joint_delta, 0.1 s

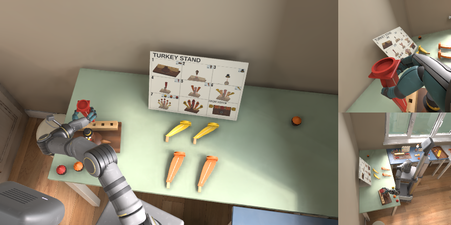R joints -52 65 35 73 77 -93 24, 399 457 205, 82 39 -43, 44 -90 1, 41, tips 13 12 104, 18 66 105, 4 66 105. Torso joints 586. Base. Camera -3 -155 1474, 38 21 -90, 43 -90 -2

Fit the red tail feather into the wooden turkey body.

R503503504494507503495485t501516497i500490498m500494499 B500500500
